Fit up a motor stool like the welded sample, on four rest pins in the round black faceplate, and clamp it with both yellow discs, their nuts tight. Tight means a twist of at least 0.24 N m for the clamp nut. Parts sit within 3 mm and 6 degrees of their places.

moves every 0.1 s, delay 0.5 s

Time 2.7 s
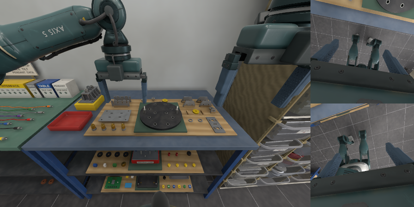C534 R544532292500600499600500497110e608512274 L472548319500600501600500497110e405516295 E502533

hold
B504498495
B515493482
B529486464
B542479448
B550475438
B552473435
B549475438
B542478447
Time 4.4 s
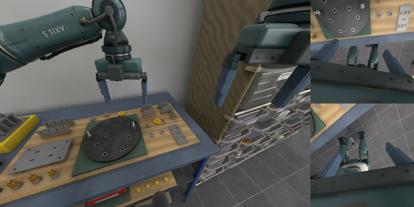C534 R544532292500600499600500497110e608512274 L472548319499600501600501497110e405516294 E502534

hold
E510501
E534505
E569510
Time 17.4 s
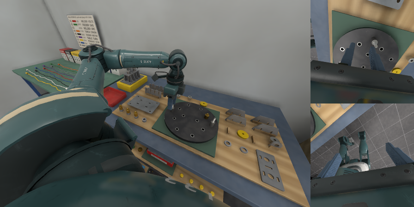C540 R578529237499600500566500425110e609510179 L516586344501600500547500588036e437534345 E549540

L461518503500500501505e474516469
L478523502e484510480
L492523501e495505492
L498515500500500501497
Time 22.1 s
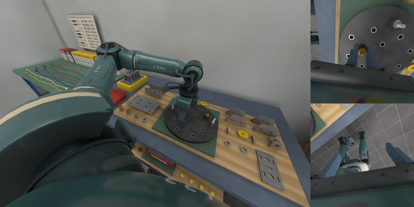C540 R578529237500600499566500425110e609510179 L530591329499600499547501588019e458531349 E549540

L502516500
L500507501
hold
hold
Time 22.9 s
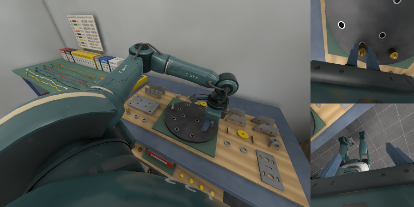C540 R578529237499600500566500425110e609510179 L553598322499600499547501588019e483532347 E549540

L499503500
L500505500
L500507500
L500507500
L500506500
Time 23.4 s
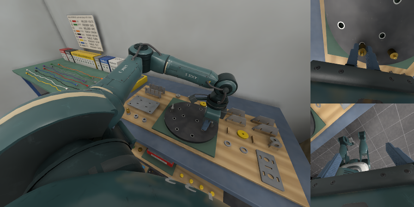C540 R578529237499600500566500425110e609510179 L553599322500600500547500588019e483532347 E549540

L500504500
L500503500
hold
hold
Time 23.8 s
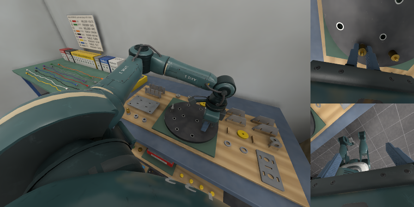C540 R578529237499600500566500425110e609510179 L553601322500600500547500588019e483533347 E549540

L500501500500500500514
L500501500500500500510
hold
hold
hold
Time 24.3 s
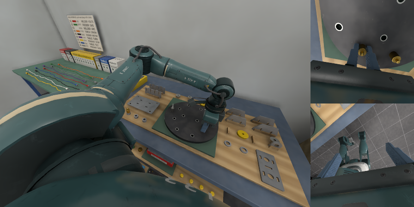C540 R578529237499600500566500425110e609510179 L553602322500600500547499588019e483533347 E549540

hold
L500488500
L498474500
L490462503500500500504
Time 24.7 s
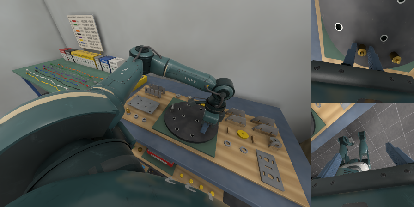C540 R578529237499600500566500425110e609510179 L553603322500600500547499588029e483534347 E549540

L479460508500500500503
L463473513
L450489517e447498505
L443498519e440503502
L442500519499500500503
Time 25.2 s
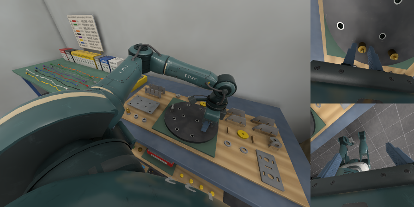C540 R578529237499600500566500425110e609510179 L552598322500600500547499588029e482531347 E549540

L442500519
L442500520500500501500
L442500520
L442500519500500501503
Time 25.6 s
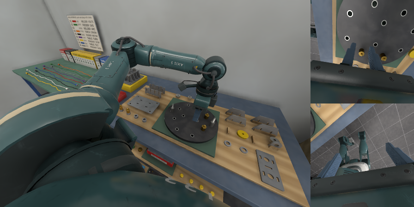C540 R578529237499600500566500425110e609510179 L538586327501600501547499588032e466528349 E549540

L442500519
L442500519
L442500520
L442500520500500501504
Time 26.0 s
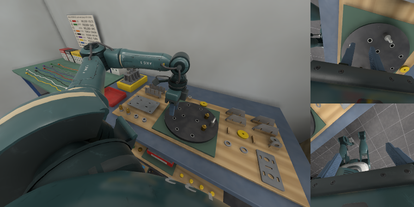C540 R578529237499600500566500425110e609510179 L514586335501600500547499588035e439533346 E549540

L442501519e467524463
L444502518e472519464
L454510516e478510469
L466519512
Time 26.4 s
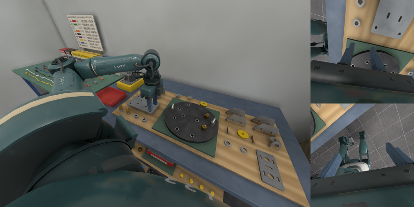C540 R578529237499600500566500425110e609510179 L490586342501600500547499588038e416542334 E549540

L481524506
L493523502
L499514500
hold
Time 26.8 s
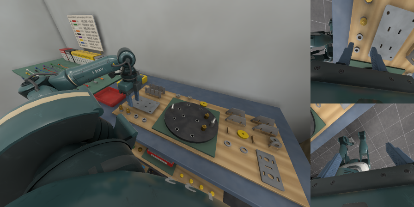C540 R578529237499600500566500425110e609510179 L467586350501600500547500588042e401551318 E549540

hold
L500500501
L500502501500500500490
L500511501
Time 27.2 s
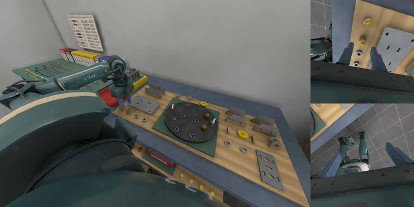C540 R578529237499600500566500425110e609510179 L457595353500600500547500588042e396552311 E549540

L501521501
L500523501
L500518500
L500510500e500504499
Le501504500
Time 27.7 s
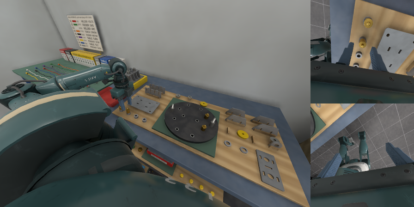C540 R578529237499600500566500425110e609510179 L457596353500600500547500588042e396552311 E549540

hold
L500500499500500500478
hold
hold
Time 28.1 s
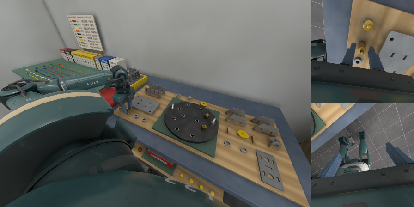C540 R578529237499600500566500425110e609510179 L458604353500600500547500588032e396551310 E549540

hold
hold
hold
hold
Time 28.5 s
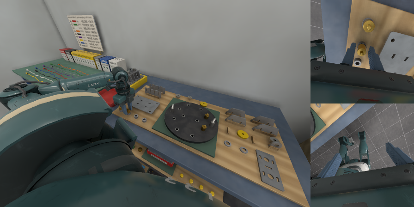C540 R578529237499600500566500425110e609510179 L458605353500600500547500588032e396552310 E549540

hold
L500491500
L500483500
L500480501
L500483500
L501490500
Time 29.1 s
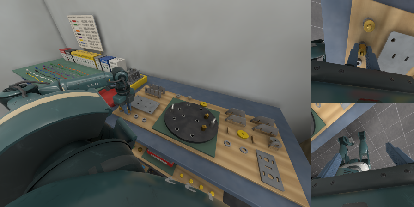C540 R578529237499600500566500425110e609510179 L458605353500600500547500588019e396552310 E549540

L501496500
hold
hold
L510494501
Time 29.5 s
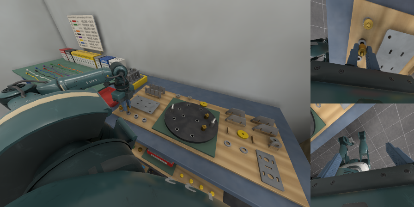C540 R578529237499600500566500425110e609510179 L457599353500600500547500588019e396552310 E549540

L524487502
L541485503
L553487503
L559487503
L561487503
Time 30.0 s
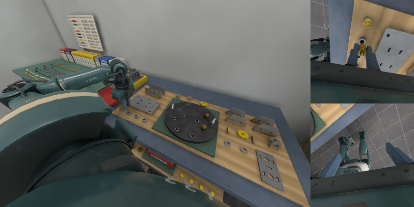C540 R578529237499600500566500425110e609510179 L458597353500600500547500588019e396552311 E549540

L563487503
L563487504500500500500
L562487504e557479528
L562487503e558479522
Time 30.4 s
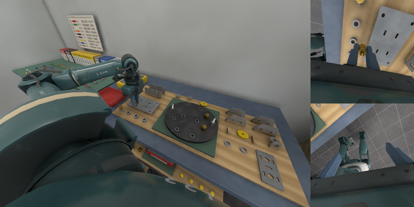C540 R578529237499600500566500425110e609510179 L470593354500600500547500588019e405547324 E549540

L561488503e557482516
L557492503e555487511
L542508503e540495506
L526524502
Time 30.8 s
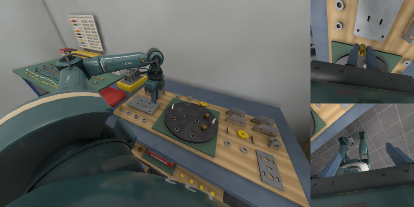C540 R578529237500600500566500425110e609510179 L499587356499600499547501588019e426539341 E549540

L511535501
L503535500
L499527500
L498517500
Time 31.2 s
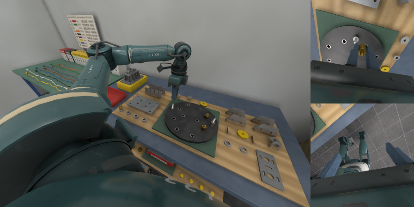C540 R578529237499600499566500425110e609510179 L524582358499600499547501588019e450531348 E549540

L499508500
hold
hold
L501500500
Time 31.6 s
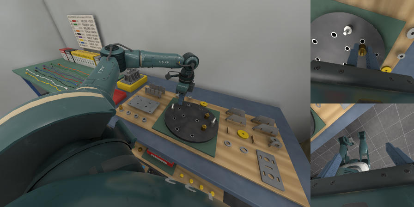C540 R578529237499600500566500425110e609509179 L531594358500600499547501588019e457534349 E549540

L501501500501500499500
L501503500
L500505500
L500507500
L500507500
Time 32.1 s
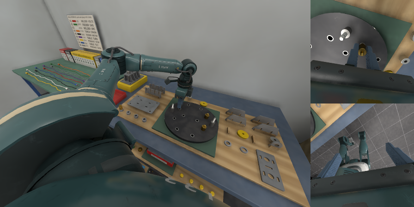C540 R578529237499600500566500425110e609509179 L531598358500600499547501588019e457536350 E549540

L500506500
L500504500
L500502500
hold
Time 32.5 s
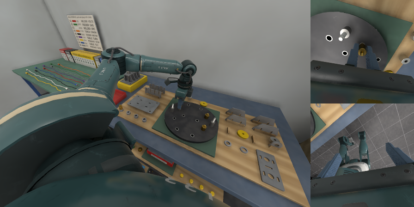C540 R578529237499600500566500425110e609509179 L531600358501600500547499588019e457536350 E549540

hold
L500501500500500501514
L500501500500500501510
hold
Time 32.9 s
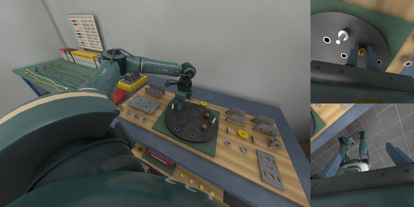C540 R578529237499600500566500425110e609509179 L531602358501600500547499588019e457537350 E549540

L500500500
hold
hold
L500488500
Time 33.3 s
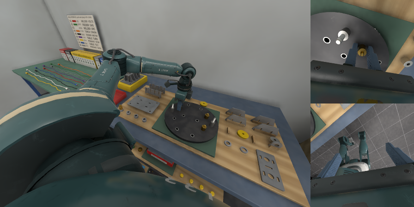C540 R578529237499600500566500425110e609509179 L531602358500600500547500588028e457537350 E549540

L499474500
L494459501
L484456501500500500503e482483496
L466468501
L449486501
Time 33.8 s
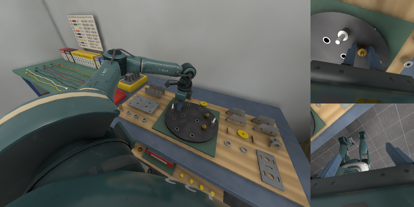C540 R578529237499600500566500425110e609509179 L531602358500600500547500588029e458537350 E549540

L440497503
L439500503499500500504
L438501502
L438501502
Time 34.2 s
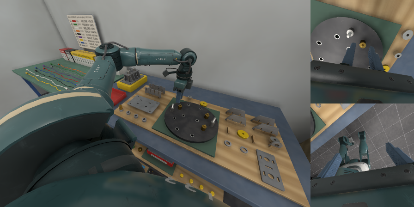C540 R578529237499600500566500425110e609509179 L527586358500600501547499588032e453532349 E549540

L439501502
L439501502500501501504
L438501502
L438501502
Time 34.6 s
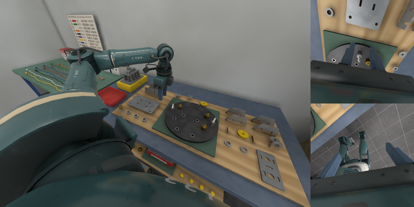C540 R578528237499600500566500425110e609509179 L502584359501600500547499588036e432535343 E549540

L439501502
L442503502499500501500e473506463
L452511502e478496467
L466519501500499501505e485494475
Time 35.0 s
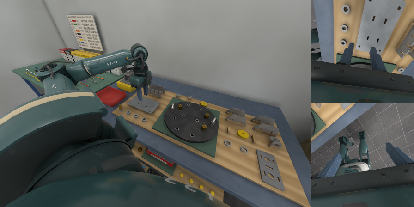C540 R578528237499600500566500425110e609509179 L477584359501600500548499588040e412544331 E549540

L482523501
L493523500
L499514500500500500497
hold
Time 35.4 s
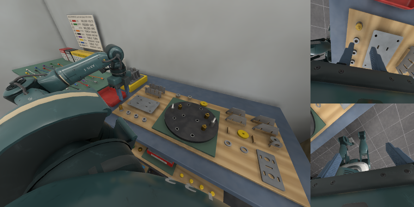C540 R578528237499600500566500425110e609509179 L452585360500600500548500588040e398550314 E549540

hold
hold
hold
hold
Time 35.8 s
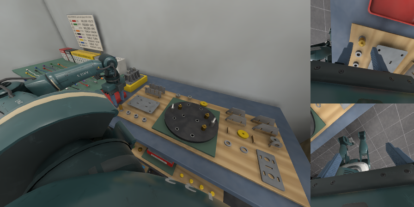C540 R578528237499600500566500425110e609509179 L445595360500600500547500588045e394548307 E549540

L500512500500500500490
L500523500
L500526499
L500520500
L500511500
hold
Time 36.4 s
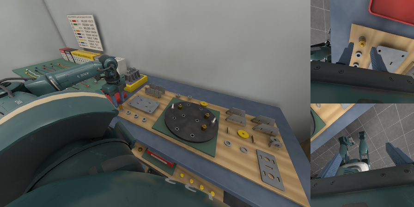C540 R578528237499600500566500425110e609509179 L446595360500600500547500588042e394548307 E549540

hold
L500500500500500500478
hold
L500500500
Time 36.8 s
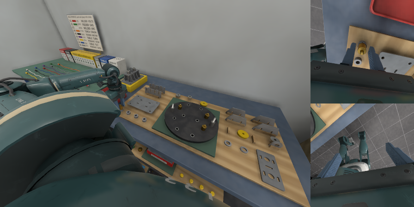C540 R578528237499600500566500425110e609509179 L446604360500600499547501588032e393547306 E549540

hold
hold
hold
hold
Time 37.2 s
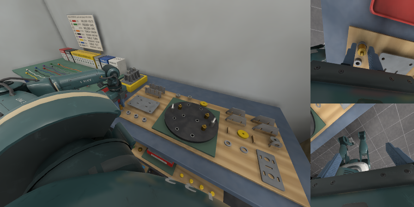C540 R578528237499600500566500425110e609509179 L446605360500600499547500588025e393547306 E549540

hold
L500491500e499504498
L500483500
L501480500
L501483500
L501489500
hold
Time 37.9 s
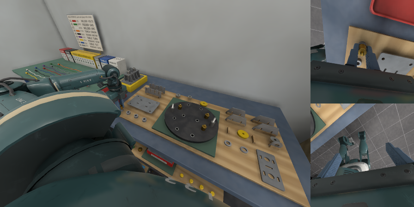C540 R578528237499600500566500425110e609509179 L446605360500600499547500588019e393547306 E549540

hold
hold
L511499497
L524497493
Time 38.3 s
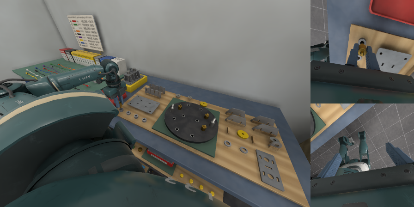C540 R578529237499600500566500425110e609510179 L446598360500600500547500588019e393548306 E549540

L539495489
L549494487e518498529
L554493485
L556493485
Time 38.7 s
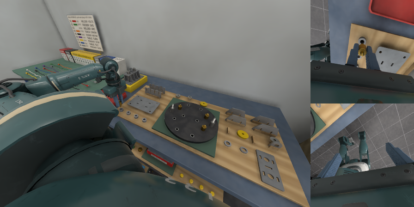C540 R578529237499600500566500425110e609510179 L446597360500600499547500588019e394548306 E549540

L557493484
L557493484
L557493484
L556493484
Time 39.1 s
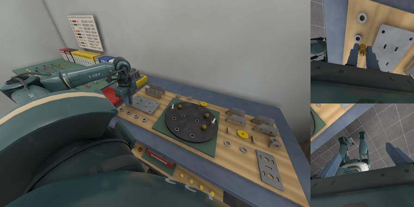C540 R578529237499600500566500425110e609510179 L463596355500600500547500588019e398547315 E549540

L557493484
L556494484
L552497485
L546502487e548490514
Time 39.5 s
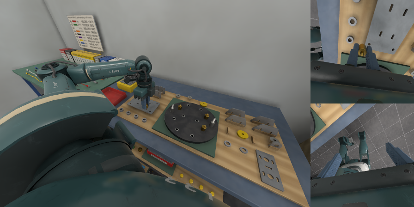C540 R578529237499600499566500425110e609510179 L487593349500600500547500588019e412543331 E549540

L530513492e531497508
L514522497e514503503
L503522499e505506501
L500514500
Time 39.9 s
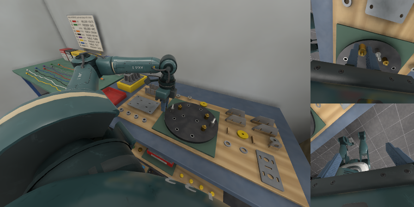C540 R578529237499600499566500425110e609510179 L510590342500600500547501588019e433539344 E549540

L499506500
hold
hold
hold
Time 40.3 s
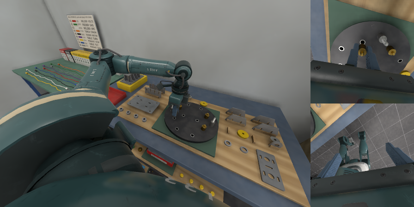C540 R578528237499600500566500425110e609509179 L521595339500600500547501588019e447536348 E549540

L500500500
L500502501501500501500
L500504501
L500506500
L500506500
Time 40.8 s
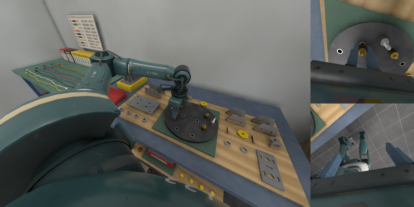C540 R578529237499600500566500425110e609509179 L521598339500600500547500588019e447538348 E549540

L499506500
L500506500
L500505500
L500503500
hold
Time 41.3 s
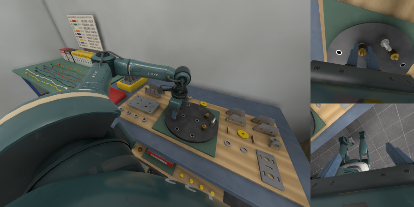C540 R578529237499600500566500425110e609509179 L521600340499600500547500588019e447539348 E549540

hold
L499501500500500500515
L499501500500500500510
L500501500
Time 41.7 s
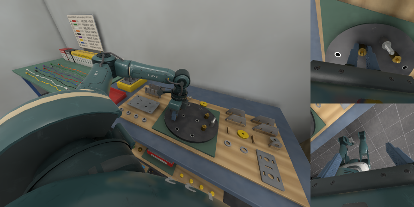C540 R578529237499600500566500425110e609509179 L521602340499600500547500588019e448540349 E549540

hold
hold
hold
L500488500
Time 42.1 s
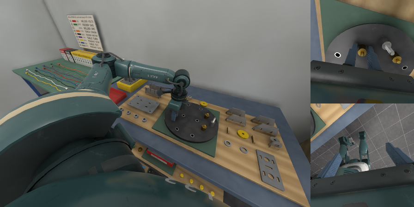C540 R578529237499600500566500425110e609509179 L521603340500600500547500588029e447540349 E549540

L500475500500500500503
L498460502
L493455507499500500518
L479467518498500501500
L464485529497500502527
